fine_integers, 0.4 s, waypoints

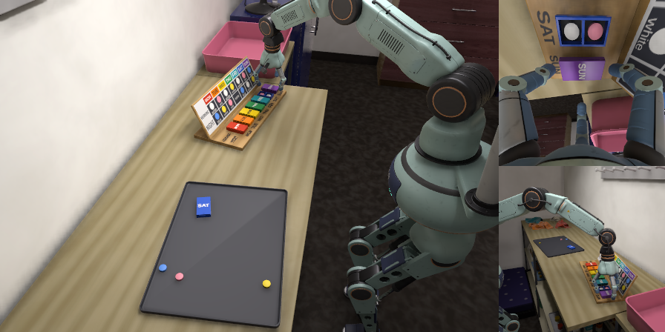R 518 -428 52, -1 -20 -98, 76 -63 12, 89, tips 0 -52 147, 46 27 147, -45 26 147. Base. Camera 301 917 741, 17 -75 -64, -97 -23 0
51767,-42843,5157,26874,12473,-1309,8866,0,-5224,14663,4564,2676,14668,-4495,2584,14704,0,0,0

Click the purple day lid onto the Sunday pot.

51762,-42887,5864,26880,12491,-1437,4967,0,-3255,13506,2794,1653,13453,-2763,1606,13387,-5,2,-2
